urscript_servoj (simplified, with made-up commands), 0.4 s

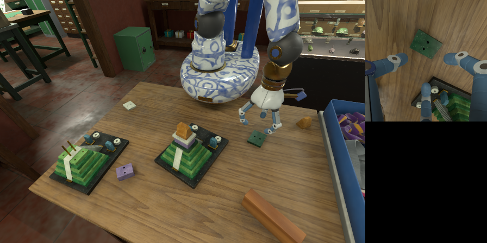R joints -37 26 10 130 -10 26 72, 297 247 890, -1 -2 -100, 96 -27 -1, 65, tips 0 -41 143, 35 20 143, -35 20 143. Torso joints 571. Base. Camera 777 189 1318, -65 -31 -69, -37 93 -7
servoj([-0.6511, 0.4508, 0.1764, 2.2647, -0.1818, 0.4571, 1.2496])
rq_move(138)
set_thumb([0.000, -0.041, 0.143])
set_index([0.035, 0.020, 0.143])
set_middle([-0.035, 0.020, 0.143])
set_torso([0.571])
set_base([0.000, 0.000, 0.0000])

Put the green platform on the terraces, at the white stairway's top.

servoj([-0.7164, 0.5602, 0.1401, 2.2532, -0.2016, 0.3487, 1.3090])
set_middle([-0.035, 0.021, 0.143])
